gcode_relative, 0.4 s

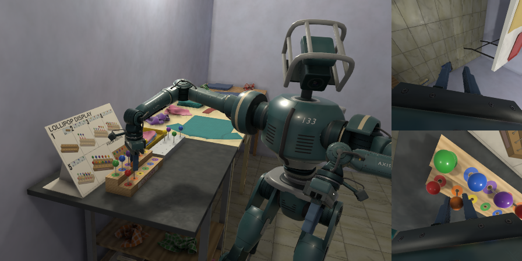R 416 -500 95, 0 0 -100, -35 -94 0, 25. L 409 217 182, 57 0 -82, 82 1 57, 28. Base. Camera 1122 424 659, -72 -62 -33, -67 74 7

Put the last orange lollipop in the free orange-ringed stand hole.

T1 G91 G1 X0.0 Y0.0 Z-9.3 A0.0 B0.0 C0.0 S20.3
